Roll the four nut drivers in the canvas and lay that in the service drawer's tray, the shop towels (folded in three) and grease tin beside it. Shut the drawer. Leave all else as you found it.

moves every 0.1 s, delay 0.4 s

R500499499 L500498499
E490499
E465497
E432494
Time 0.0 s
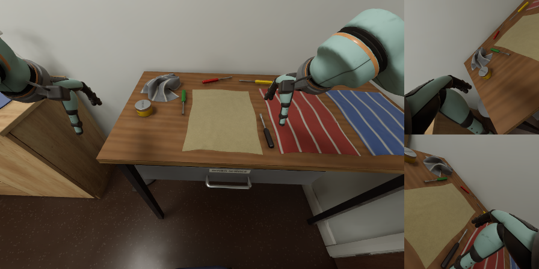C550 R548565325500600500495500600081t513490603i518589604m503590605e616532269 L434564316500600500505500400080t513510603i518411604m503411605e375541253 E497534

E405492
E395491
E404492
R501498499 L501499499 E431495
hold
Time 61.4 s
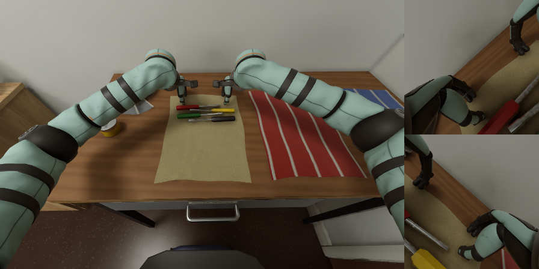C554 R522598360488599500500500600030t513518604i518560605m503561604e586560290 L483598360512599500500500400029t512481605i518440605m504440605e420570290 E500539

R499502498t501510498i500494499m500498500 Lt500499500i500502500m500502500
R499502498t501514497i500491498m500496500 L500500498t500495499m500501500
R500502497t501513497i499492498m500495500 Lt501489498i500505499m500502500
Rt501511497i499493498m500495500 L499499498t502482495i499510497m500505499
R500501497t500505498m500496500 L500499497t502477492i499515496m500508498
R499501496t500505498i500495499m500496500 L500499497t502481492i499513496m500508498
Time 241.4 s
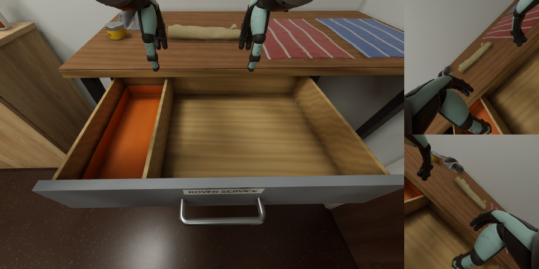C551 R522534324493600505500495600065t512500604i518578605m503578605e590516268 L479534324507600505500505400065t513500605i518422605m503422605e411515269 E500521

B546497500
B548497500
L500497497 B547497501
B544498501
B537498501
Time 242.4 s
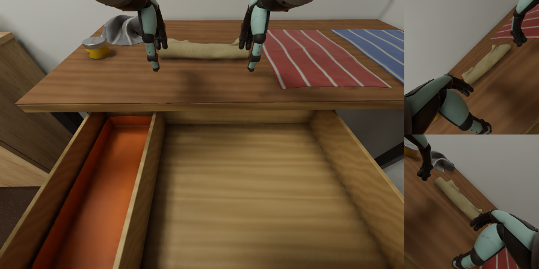C551 R522534323493600505500495600065t512500604i518578605m503578605e590515267 L479534324507600505500505400065t513500605i518422605m503422605e411514268 E500521

hold
hold
hold
hold
hold
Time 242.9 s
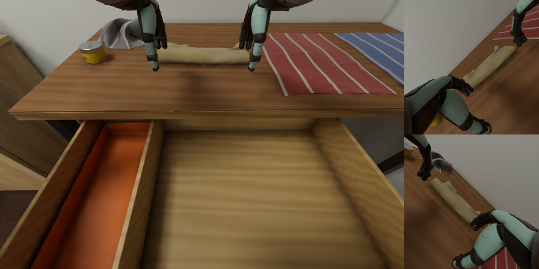C551 R522534324493600505500495600065t512500604i518578605m503578605e590516269 L479534324507600506500506400065t513500605i518422605m503422605e411515270 E500521

hold
hold
R500500509t500499500i500501500m500501500 L502500509t500501500i500499500m500499500
R499500521t500498500i500502500m500502500 L503500521t500503500i500497500m500497500
R499502536t500497500i500503500m500503500 L505502536
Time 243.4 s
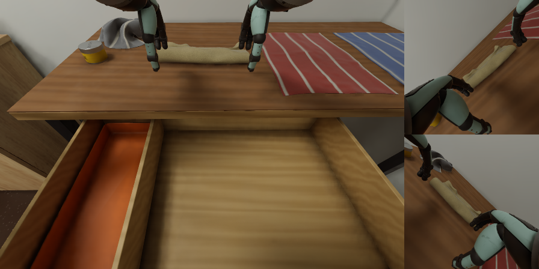C551 R522534324493600505500495600065t512500604i518578605m503578605e590516268 L479534324507600505500505400065t513500605i518422605m503422605e411515269 E500521

R499503547t501498500i500501500m500502500 L507504547m500497500
R498504551t501496500i500503500m500503500 L508505552t500503500i500497500m500497500
R498504550t500498500i500502500m500502500 L508504550m500497500
R499502539502501500500t500497500i500503500m500503500 L506502538t500503500i500498500
R499501525 L504501525502500500500t500501500
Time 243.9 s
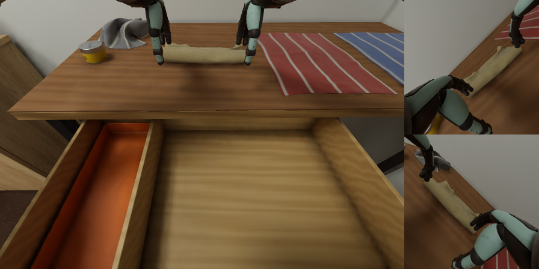C551 R522535336493600504500496600070t512498604i518581605m503581605e582519273 L481535337507600504500504400071t512502605i518419605m503419605e421519274 E500521

R500499512 L502499512
hold
hold
hold
hold
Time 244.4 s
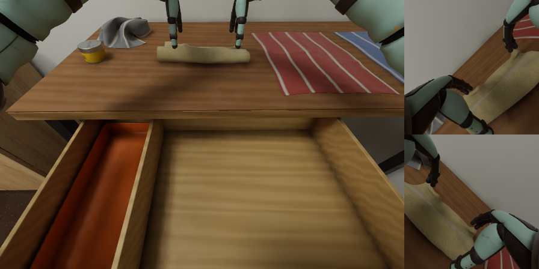C551 R521537357493600504501496600077t513494604i518584605m503584605e567521277 L485537357507600504500504400077t512506605i518416605m503416605e438520277 E500521

hold
R499502498 L500502498
R499507498499500500500 L500507498
R499513498 L499512499499500500500
R499517498499500500500 L499516500498500500500
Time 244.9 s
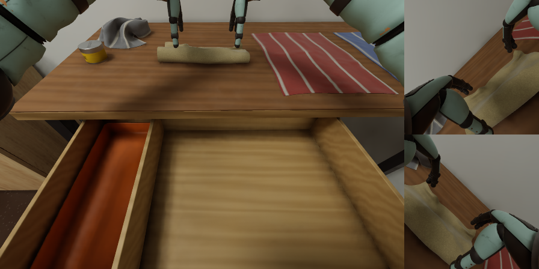C551 R521537358493600505501495600078t513494604i518584605m503584605e567521277 L485537358507600505500505400077t512505605i518416605m503416605e437521277 E500521

R499518498498500500500 L499519499498500500500
R499517498498500500500 L499518499498500500500
R499513498 L499514499
R500509498499500500500 L500508498
R500503498 L500503498
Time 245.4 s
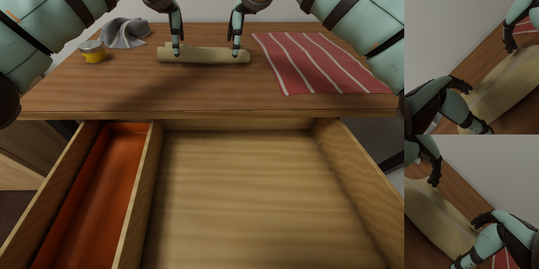C551 R521545358493600503501497600078t513494604i518584605m503584605e569525278 L484545358507600503500503400077t512505605i518416605m503416605e436525278 E500521

L499500498
hold
hold
hold
hold
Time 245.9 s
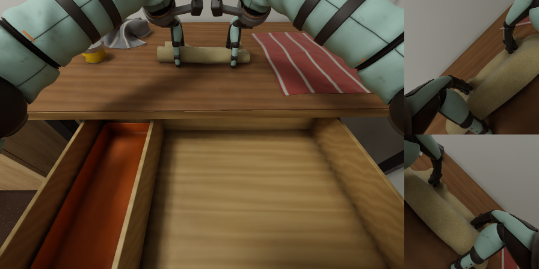C551 R520550358493600501501499600078t513494604i518584605m503584605e569528278 L484550359507600502500502400077t512505605i518416605m503416605e435527279 E500521

hold
L499498498
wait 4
Rt500501500i499499500m500499500 Lt500499500
hold
Rt500503501i500497501 Li500501500m500501500
Rt500508501i500494501m500497500 Lt500494501i500504501m500503500
Rt500503501i500498501m500498501 Lt500498500i500502500m500502500
Rt500507501i500496501m500497501 Lt500495501i500503500m500502500
Rt500498499i500502499m500499500 Lt500489501i499507501m500504500
R500499498 L500499498t500499500i500499500m500501500
Rt500500499i500499499m500497500 Lt500496500i500502500m500502500
Rt500502500i500499500m500498500 Lt500503499i500500499m500502500
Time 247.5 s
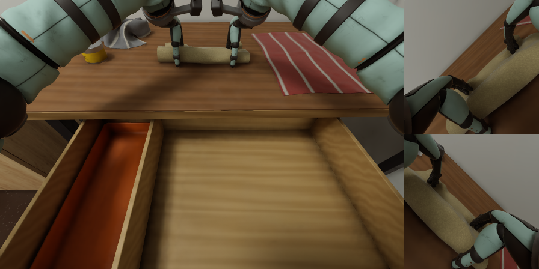C551 R520550358493600501501499600068t513500605i518580606m503582605e569528278 L484550359507600502500502400070t513501605i518419606m503418605e435527279 E500521

Rt500510501i500494501m500495500 Lt500499500i500502500m500503500
Rt500502500i500498500m500499500 Lt501490500i500506501m500506500
Rt500506500i500495500m500498500 Lt501483500i500510501m500508500
Rt500496499i500502499 Lt501486499i500508500m500506500
Rt500500499i500498500m500496500 Lt500490499i500506499m500505500
